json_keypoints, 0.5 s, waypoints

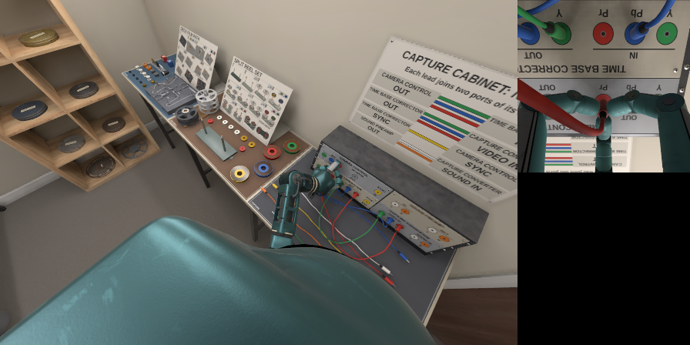R 605 110 1000, 98 -7 -17, 15 86 49, 10, tips 0 -14 135, 11 6 135, -12 7 134. Base. Camera 81 48 1614, 40 37 -84, 68 -73 0
{"arm": {"points": [487.0, 118.4, 1021.1, 602.7, 97.3, 992.8, 607.1, 123.3, 1007.7], "thumb": [0.0, -14.1, 135.1], "index": [11.2, 6.5, 134.7], "middle": [-11.6, 6.7, 134.3]}, "base": [0.0, 0.0, 0.000]}

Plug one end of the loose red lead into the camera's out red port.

{"arm": {"points": [487.2, 118.1, 1021.0, 603.6, 101.5, 995.0, 606.5, 118.7, 1004.9], "thumb": [0.0, -5.5, 129.2], "index": [-0.2, -0.7, 126.1], "middle": [-0.4, 0.6, 126.0]}, "base": [0.2, 0.0, 0.000]}
